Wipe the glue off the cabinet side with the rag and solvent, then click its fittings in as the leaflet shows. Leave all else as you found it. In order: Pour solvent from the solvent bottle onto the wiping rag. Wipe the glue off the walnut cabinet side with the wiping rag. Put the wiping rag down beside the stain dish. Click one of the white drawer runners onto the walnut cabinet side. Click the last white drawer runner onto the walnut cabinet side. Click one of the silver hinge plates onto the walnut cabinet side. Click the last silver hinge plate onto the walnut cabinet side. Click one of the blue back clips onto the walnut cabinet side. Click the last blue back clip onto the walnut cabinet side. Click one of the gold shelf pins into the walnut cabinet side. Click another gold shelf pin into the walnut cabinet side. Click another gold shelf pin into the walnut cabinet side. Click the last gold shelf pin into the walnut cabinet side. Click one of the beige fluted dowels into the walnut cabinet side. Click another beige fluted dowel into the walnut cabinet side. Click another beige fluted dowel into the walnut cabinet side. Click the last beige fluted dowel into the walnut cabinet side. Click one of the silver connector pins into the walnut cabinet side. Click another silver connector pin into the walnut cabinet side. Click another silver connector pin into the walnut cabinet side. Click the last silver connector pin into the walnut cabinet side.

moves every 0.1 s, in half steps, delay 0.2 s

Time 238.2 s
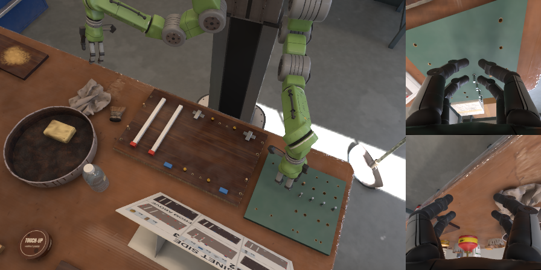C560 R389743481470594484550501413072t518456646i518544646m482544646r482456646e479712485 L585747342513599489564500577015t518516647i518484647m482484646r482516647e584698425

L567510497
L544516501
L522516502
L508506501
L502500500
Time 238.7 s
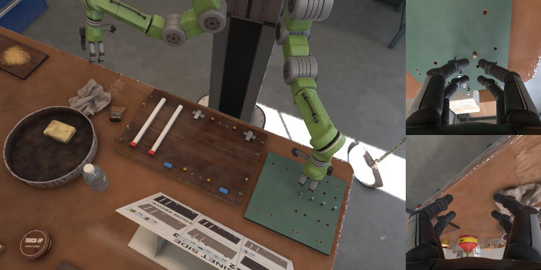C560 R389743481470594484550501413072t518456646i518544646m482544646r482456646e479712485 L603749342513599489563500577016t518516647i518484647m482484646r482516647e590699424

hold
hold
hold
L502516502
L502534502
L502538502
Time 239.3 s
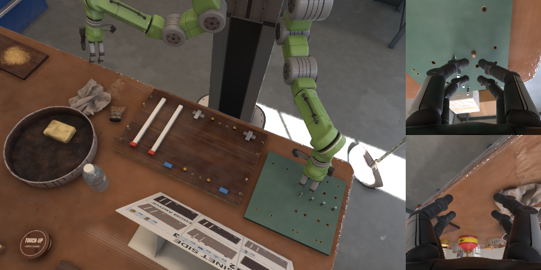C560 R389743481470594484550501413072t518456646i518544646m482544646r482456646e479712485 L603750341514598489563500577016t518516647i518484647m482484646r482516647e590700424

L500528500
L500514502
hold
L502500502
hold
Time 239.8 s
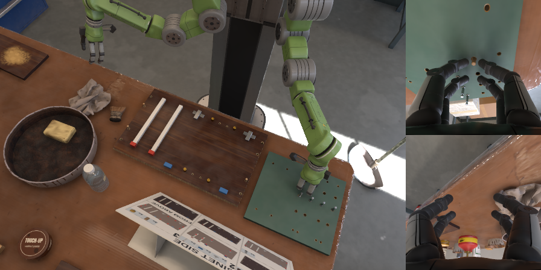C560 R389743481470594484550501413072t518456646i518544646m482544646r482456646e479712485 L603757341514598489563500577016t518516647i518484647m482484646r482516647e590703425

Lt500497500i500503500m500502500r500497500
Lt500494500i500505500m500505500r500495500
Li500505500r500495500
Lt500494500i500505500m500505500r500495500
Lt500494500i500505500m500505500r500495500
Lt500499500i500501500m500505500r500495500
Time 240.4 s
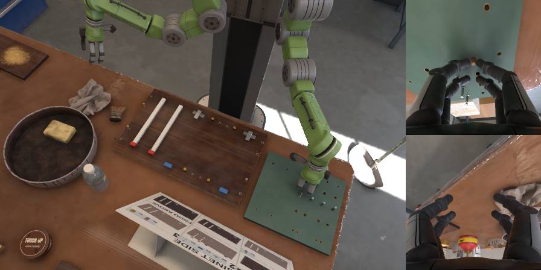C560 R389743481470594484550501413072t518456646i518544646m482544646r482456646e479712485 L603757341514598489563500577007t518511647i518488647m482488647r482512647e590703425

Lm500505500r500494500
Lt500495498i500506498m500503499r500497499
Lt500490496i500512495m500508496r500492495
Lt500486494i500518492m500513492r500487492
L500496502i500519491m500514492r500486492
